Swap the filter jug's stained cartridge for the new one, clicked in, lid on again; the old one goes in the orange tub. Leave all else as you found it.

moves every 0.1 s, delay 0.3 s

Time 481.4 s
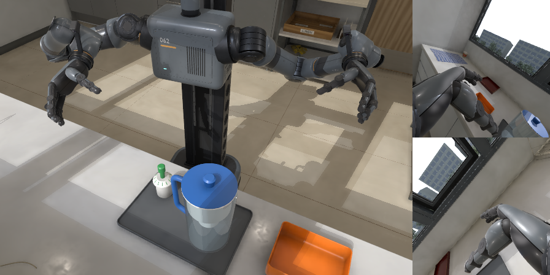C543 R421609398555523420418530452096t517487622i529606624m506607625r482607621e362628509 L587612404427539445441504581096t517513622i529394624m506393625r482393621e593653516

hold
Rm500498500
Rm500481499r501490501
Rm500456486r504458495
Ri500499500m500445464r505437468
Rm500460458r503450449
Rm500483470r501479455
Rr500497478
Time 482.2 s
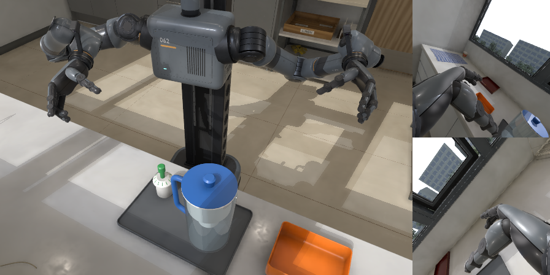C543 R421609398555523420418530452085t517487622i529606624m506572617r485576620e362628509 L587612404427539445441504581096t517513622i529394624m506393625r482393621e593653516

Rm500499494r500500492
Rm500500495
Rm500500497
Lr501511502
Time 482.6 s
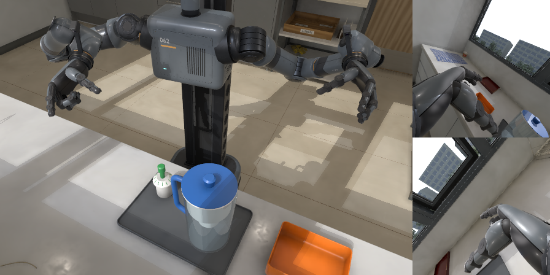C543 R421609398555523420418530452071t517487622i529605624m506544579r487540569e362628509 L587612404427539445441504581096t517513622i529394624m506393625r482393621e593653516

Lr504542495
Lr505563468
Lr503550450
Lr501522458
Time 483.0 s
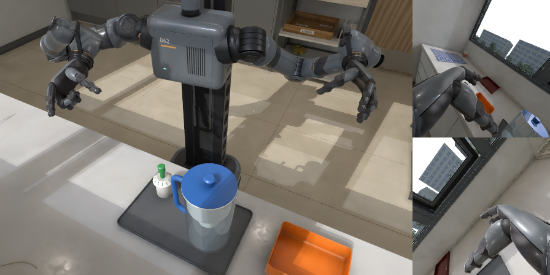C543 R421609398555523420418530452071t517487622i529605624m506544575r487540567e362628509 L587612404427539445441504581096t517513622i529394624m506393625r483401622e593653516

hold
Lr500501493
Ri500499501 Lr500500495
R504500498500499501500t500506502i499489502 Lr500499496
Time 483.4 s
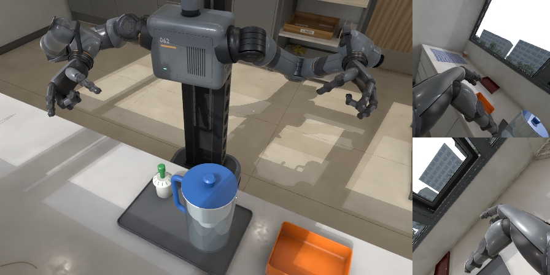C543 R421609398555523420418530452071t517487622i529605624m506544575r487540566e362628509 L587612404427539445441504581096t517513622i529394624m506393625r487460573e593653516

R510501495501498502500t500511502i498484502
R519502490502497503500t500512501i499487500
R528504486502496504500t500512500i499491499
R537504481503495506500t500510500i500497500
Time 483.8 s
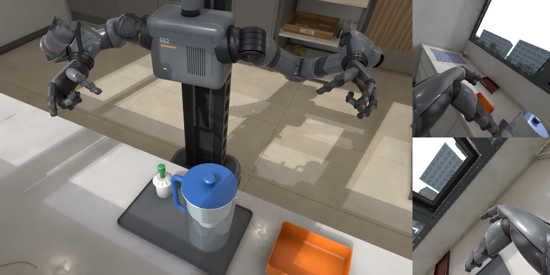C543 R422609398556523420418529451064t517490623i528598625m506544575r487540566e362628508 L587612404427539445441505581096t517513622i529394624m506393625r487460567e593653516

R544505478504493507500t500505500i500495500
R547505477504492507500t500505500
R547505477504492507500t499500500i500499500
R547505477504492508500t500509500i499492500m500500498r500500499
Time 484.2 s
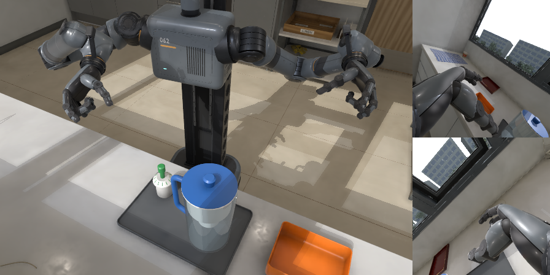C543 R435611391559531425419525447044t517505624i527587625m506544575r487540566e365628495 L587612404427539445441505581096t517513622i529394624m506393625r487460567e593653516

R547506477504493508500t500501500i500499500m500500499r500500501e531494458
R547505477503493507500t501503500i500496500r500501500e533494462
R548505476503492507500t500498500i500504500m500500501r500500501e534490465
R547505476504492508500i500503500e535488468
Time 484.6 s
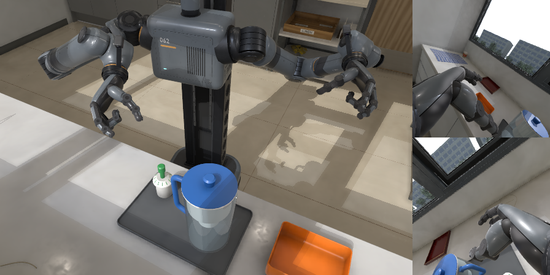C543 R456614381563542435424520438035t517511624i527580625m506544574r487540566e375625474 L587612404427539445441505581096t517513622i529394624m506393625r487460567e593653516

R547505477504492508500e540490470
R547505477504493507500e540489474
R547505476504493507500
R544506478503493507500
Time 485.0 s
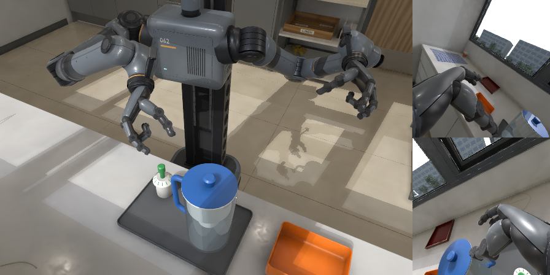C543 R477617371565553445429515431037t517510624i527583625m506544575r487540567e390621459 L587612404427539445441504581096t517513622i529394624m506393625r487460567e593653516

R538507481503493507500
R526509486503494505500
R514510492502496503500
R505508496
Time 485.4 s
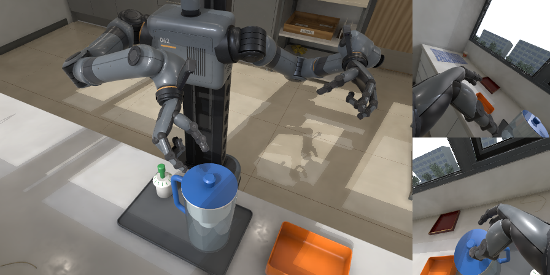C543 R496620362563563456436511424038t517509624i527583625m506544575r487540567e408615448 L587612404427539445441504581096t517513622i529394624m506393625r487460567e593653516

R501504498
hold
hold
R500500500
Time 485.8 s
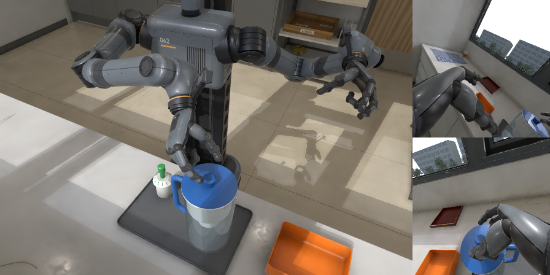C543 R503624359563567460439510421038t517509624i527583625m506544575r487540567e416613446 L587612404427539445441504581096t517513622i529394624m506393625r487460567e593653516

hold
R500501500t500502500i500497500
R500504500t500504500i500495500
R500509500
R499515500t500503500i500495500
R499518500t500502500i500495500
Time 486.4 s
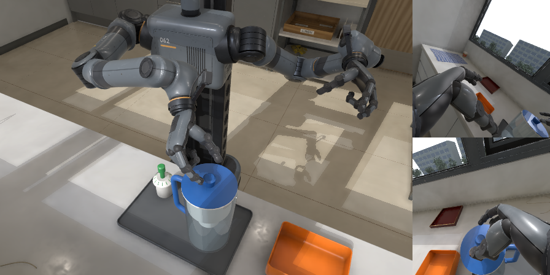C543 R502624358563567460439511422036t517510624i527582625m506544575r487540567e416614446 L587612404426539445441504581096t517513622i529394624m506393625r487460567e593653516

R500515500t500502500i500495500e500511501
R500511500t500503500i500495500
R500506501t500504500i500495500
Rt500504500i500495500
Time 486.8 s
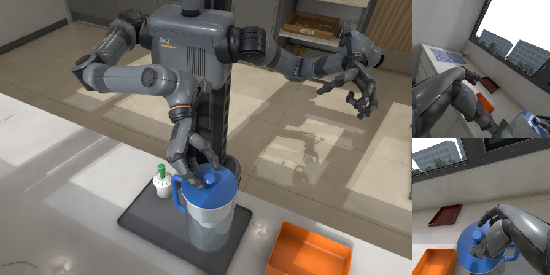C543 R502631358563567460439511422029t517514624i526575625m506544575r487540567e415616446 L587612404426539445441504581096t517513622i529394624m506393625r487460567e593653516

Rt500505500i500494500
Rt500505500i500494500
Rt500505500i500494500
Rt500505500i500494500
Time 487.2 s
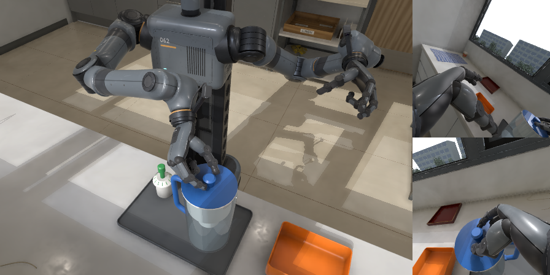C543 R502633359563567460439511422022t517518624i526569625m506544575r487540567e415619446 L587612404426539445441504581096t517513622i529394624m506393625r487460567e593653516

R500500500t500505500i500499500
Rt500506499i500500499
Ri499491497r500500499
Rt501513497i499482495m500500497r500500497
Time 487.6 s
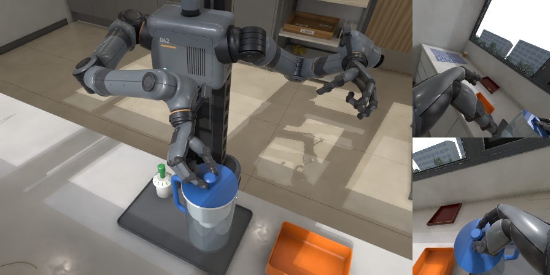C543 R502633358563567460439511422014t517523624i525564626m506544575r487540567e415619446 L587612404427539445441504581096t517513622i529394624m506393625r487460567e593653516

Rt502519494i498476491
Rt502521494m500500497r500500497
R500498501t502516496i498483494m500500497r500500497 Lt500497501i500503501m500503500
R500492500t503516496m500500497r500500497 Lt500492502i499508501m500509500
R498485501t503519495i498481493m500500497r500500497 Lt500488502i499511501m500512500
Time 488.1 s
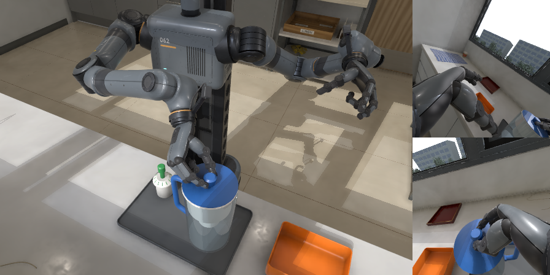C543 R502633358563567460439511422011t516525624i525562625m506544572r487540564e415619446 L587612404427539445441504581096t517513622i529394624m506393625r487460567e593653516

R491478504t504517495i499482493m500500497r500500497 Lt500490501i499512500m500512500
R482476507500502500500t503510498i499489496m500500497 Lt500489500i499511500m500512500
R468484511500504500500t504512497i499487495m500500497r500501497 Lt500491500i499511500m500512500
R457494515500505500500t504515496i499485494m500500497 Lt500490500i499511500m500512500
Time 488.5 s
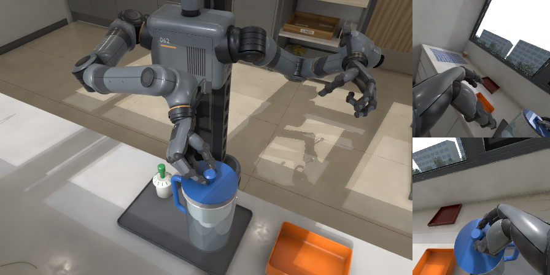C543 R502629359563567460439511422011t515525623i525562625m506544569r487540561e415617446 L587612404426539445441504581082t517503624i528405625m506404625r487460567e593653516

R450500517500506500500t504518496i499483494e461508517 Lt500490500i500504500m500505500
R448502518501506500500t504520495i499482493m500501498r500501499e461508520 L498500500t500497500m500501500
R448504518501506501500t504522494i498480492e462509523 L494500497500501498500t500492499i500506499m500506499r500500499
R450506518501506501500r500502499 L487501492501502496500t500500499i500503500m500502500r500500499
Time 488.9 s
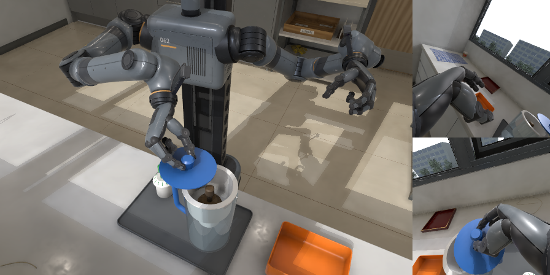C543 R487623364560567456434510425012t516524623i525561625m506544565r487541557e405615449 L587612404426539445442504581056t517491624i527419625m506418625r487460567e593653516

R452513517501505501500 L478503487502504493500t500497500i500503500m500503500
R454520515501505500500t505521494 L469504482502505490500t500501500i500499500m500499500r500500501
R458529514501506500500 L462504477503506487500i500499500m500499500
R461535514501506500500 L457505474503508486500
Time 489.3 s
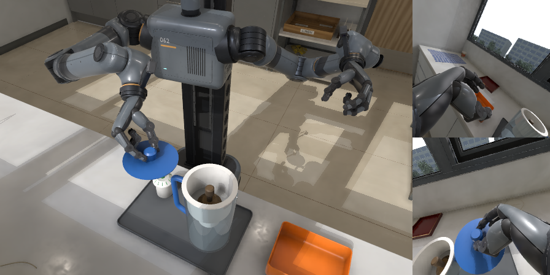C543 R465625372555568451428510432012t515525623i525561625m506545563r486543556e389619459 L583613402427543447444506582047t517486623i526422625m506422624r487460566e594652515

R463538513500506501500t505518495i498482493 L455506473503508486500
R464538513500506501500t505516496i498484494 L454506473503508486500
R464539513501506501500t505518495i498482493 L454505474503508486500
R464539513501506500500t505516496i499484494e486513531 L454505474503507486500
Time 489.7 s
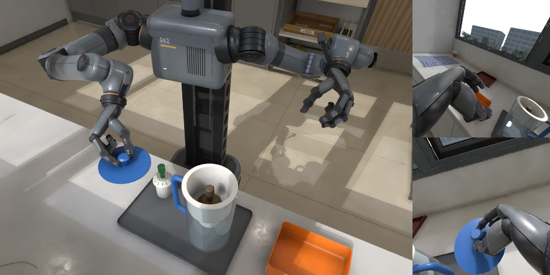C543 R447638378551568447422511438012t515525623i525562625m506545563r486543556e377624472 L567615392431558457455512588048t517486623i526421625m506421624r487460567e602645507

R464539513501506500500t504514497i499486495 L454505474503507485500
R463539513501506501500t504510498i499490497 L453505473502508485500
R464539513500506501500t503511498i499489497 L453505473502508486500
R466539512500507500500t503511498i499490497 L453506473503508486500
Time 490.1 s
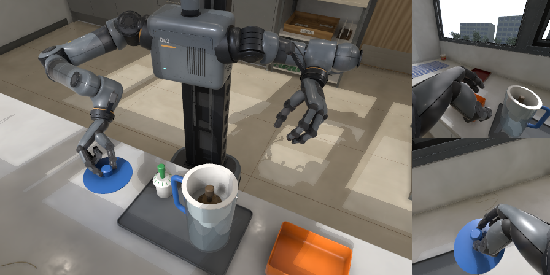C543 R431655383546569443417511446012t517525623i525562625m506545563r486543556e369629486 L547619381441574468469516594048t517486623i526421625m506421624r487460567e610630490

R472537510500505500500t502510498 L453506474503508486500
R480535507501503500500t502512497i499488496 L452505474502508486500
R490528504t502511498i499490497 L453505474502508486500
R497520501 L455507475503507486500e452444463
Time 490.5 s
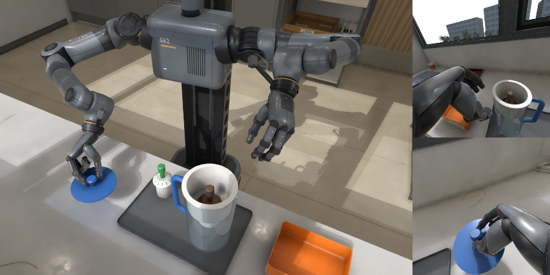C543 R417672388540569440412510453013t517524624i525562625m506545563r486543556e365632498 L528622370455587478484517597048t517486623i526421625m506421624r487460567e609607469

R500514500i499488496 L463509479502507487500e454460469
R500510500i499489497 L471512485502506490500
Rt503513497i499487496 L484511491501504493500
R501501501t503515496i499486495 L493510496501503496500
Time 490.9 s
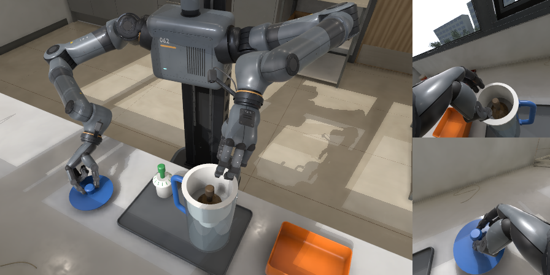C543 R413683390539569440411511455013t517524624i525562625m506545563r486543556e365635502 L509626360473595486499514599048t517486623i526421625m506421624r487460567e592580451

Rt503517496i499484494 L498506499
Rt503519495i498482493
Rt503521494i498480492 L500501500
Rt503522494i498479491
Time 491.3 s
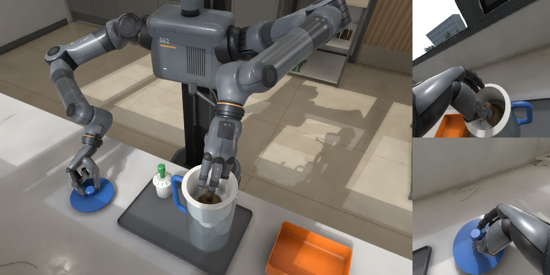C543 R413685390539569439411511455013t517525624i525562625m506545563r486543556e366637502 L503631357482598490507511599048t517486623i526421625m506421624r487460567e581573444

hold
hold
Rt503515496i499485494 L502505499t500496500i500503500m500503500
R500500500t501505499i500496499 L503512499500499500500t500495500i500505500m500505500
R500499499t500499500i500501500 L504519499t500495500
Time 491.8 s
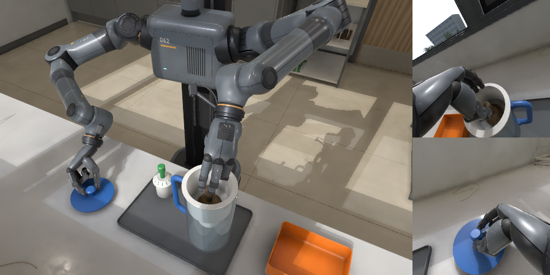C543 R413685390539569440411511455012t517525624i525561625m506545563r486543556e366637502 L503631357482598490506512599048t517486623i526421625m506421624r487460567e581573444

R500497499t500499500i500501500 L503522499t500496500i500505500m500505500
R500492500t500498500i500501500 L501521499t500496500i500505500m500505500
R501484500t500498500i500502500 L500517500t500496500i500505500m500505500
R506474497499498500500t501494500i501508500m500499502r500499502 L500509500t500496500i500505500m500505500
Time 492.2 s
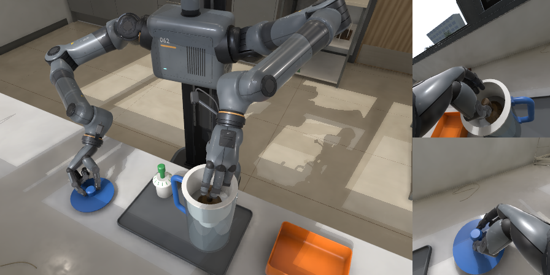C543 R413685389539570440411511455015t517523624i525563625m506545563r486543556e366637502 L505637356482598489505512599039t517481624i526426625m506426624r487460567e580573443

R514466494499494500500t500490500i501514499m500499506r500499505 Lt500496500i500505500m500505500
R525464490500489499500t500486500i501516500m500498507r500499505 Lt500496500i500505500m500505500
R534465485500484499500t500485500i502516500m500499507r500499505 Lt500496500i500505500m500505500
R538467483499481498500t500484500i501516500m500500506r500499505 Lt500496500i500505500m500505500
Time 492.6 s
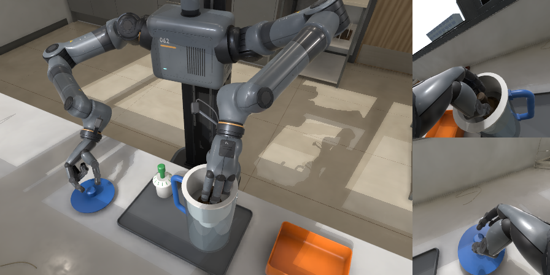C543 R414677389540569440412510453021t517519624i525569625m506545564r486543557e365634501 L505643356482598490506512599028t517477624i525432625m506432624r487460567e579574442

R539468483499481498500t500483499i501517499r500499504 Lt500496500i500505500m500505500
R540467483499482498500t500485498i501516499r500499503 Lt500501500i500505500m500505500
R540467482499482498500t500492498 Lt500499500i500501500m500501500
R540467482499481498500t500498500 Lt501487497i500506498m500505498r500500498
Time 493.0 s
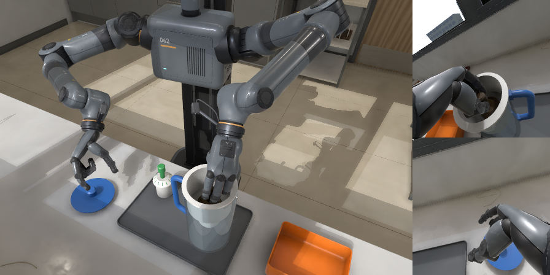C543 R429662383555568451426511434051t517500624i528590625m506543573r487541564e366630494 L505643356482598489506512599018t517473624i525438625m506438625r487460567e579574442

R539467482499481498500 Lt502474492i499511496m500509495r500500497
R539468482499481498500 Lt503467486i499515493m500514492r500500497
R539470483499482498500 Lr500500497
R537472484499483498500 Lt504468487i499517494m500515493r500500497
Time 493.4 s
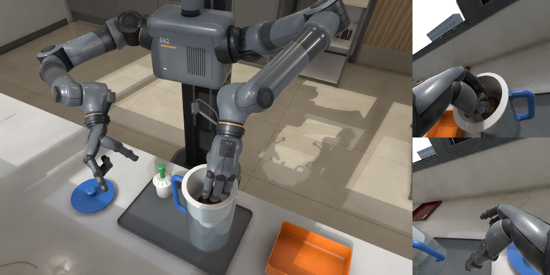C543 R447647376568566467447512416068t516489622i529604624m506544574r487540566e370627482 L505643356482598489506512599014t517471624i525440625m506440625r487460566e579574442

R537475484499483499500 Lt504469487r500500497
R541480482499484499500 Li499517494m500516493r500500497
R546486481499485498500
R548492480499484498500 Lr500499497
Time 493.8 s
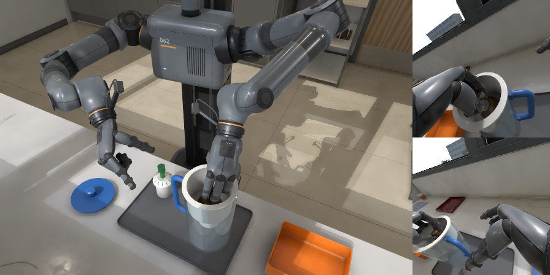C543 R464635369575564486472513405068t517490623i529603624m506544574r487540566e380625469 L505643356482598490505512599012t517469623i525441625m506440624r487460562e579574442

R546497480499483499500
R541500482499485499500
R535503485499487498500 Lr500499499
R524506490499492499500
